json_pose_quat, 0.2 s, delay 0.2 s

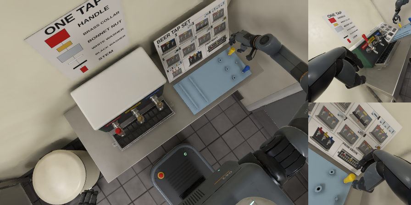R 446 -621 918, 0 0 -100, 100 -8 0, 34, tips 17 21 123, 26 72 124, 6 72 124, -13 40 67. L 330 370 977, 37 -39 -84, -60 59 -53, 22, tips 17 -27 123, 25 -66 124, 6 -66 125, -14 -66 121. Base. Camera 316 44 2107, 15 -12 -98, -64 -76 0
{"right": {"position": [0.446, -0.621, 0.918], "rotation": [0.001, -0.737, -0.676, 0.000], "gripper": 0.034, "thumb": [0.017, 0.021, 0.123], "index": [0.026, 0.072, 0.124], "middle": [0.006, 0.072, 0.124], "ring": [-0.013, 0.040, 0.067]}, "left": {"position": [0.330, 0.370, 0.977], "rotation": [0.100, -0.371, 0.886, -0.260], "gripper": 0.022, "thumb": [0.017, -0.027, 0.123], "index": [0.025, -0.066, 0.124], "middle": [0.006, -0.066, 0.125], "ring": [-0.014, -0.066, 0.121]}, "base": [0.000, 0.000, 0.000]}

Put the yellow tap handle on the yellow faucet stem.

{"right": {"position": [0.447, -0.622, 0.912], "rotation": [-0.003, -0.736, -0.677, 0.001], "ring": [-0.013, 0.041, 0.066]}, "left": {"position": [0.330, 0.371, 0.976]}, "base": [0.000, 0.000, 0.001]}
